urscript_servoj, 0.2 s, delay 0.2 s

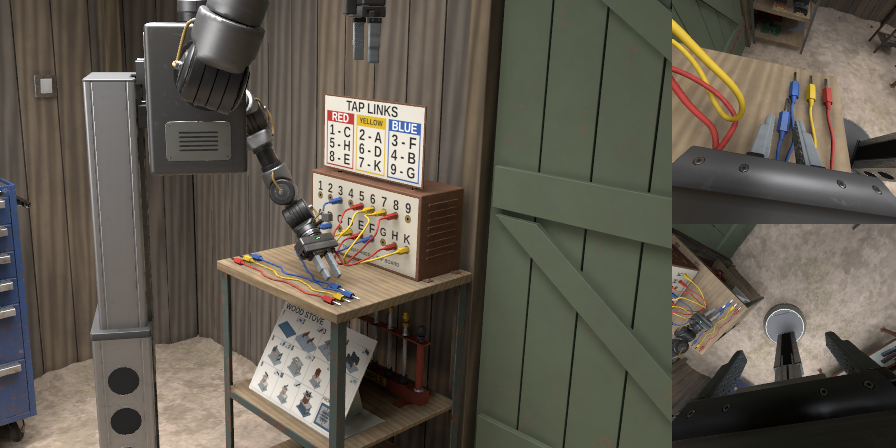R joints 161 9 -124 113 -40 57 -161, 378 -77 1444, 0 0 -100, 0 -100 0, 110. L joints 41 60 -108 78 8 26 -134, 409 366 839, 33 -69 -64, -90 -44 0, 26. Torso joints 930. Base. Camera 1 -1576 1510, 20 94 -26, 98 -21 2
servoj([2.8093, 0.1581, -2.1578, 1.9745, -0.7006, 0.9908, -2.8100]) # right
rq_move(0) # right
servoj([0.7213, 1.0424, -1.8787, 1.3626, 0.1385, 0.4502, -2.3413]) # left
rq_move(194) # left
set_torso([0.930])
set_base([0.000, 0.000, 0.0000])

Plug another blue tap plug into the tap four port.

servoj([2.8100, 0.1589, -2.1570, 1.9758, -0.7005, 0.9904, -2.8090]) # right
servoj([0.6964, 0.9997, -1.8661, 1.3149, 0.1539, 0.4482, -2.3306]) # left
set_base([0.000, 0.000, 0.0002])
